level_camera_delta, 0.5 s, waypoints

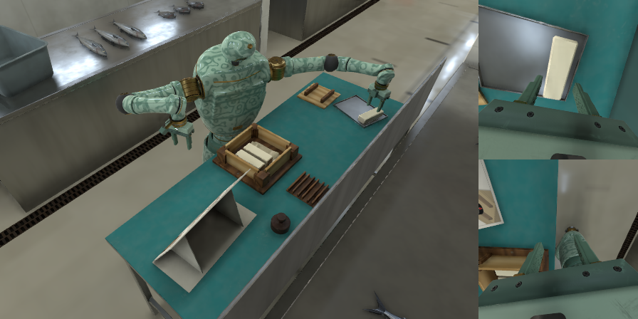R -250 974 1054, 0 100 -1, -90 0 43, 60. L 741 1076 1470, 0 100 -2, 51 -2 -86, 60. Base. Camera 1162, 0 71 70, 100 0 0

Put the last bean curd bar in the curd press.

R500500500 L502558503500500500500 B500500500
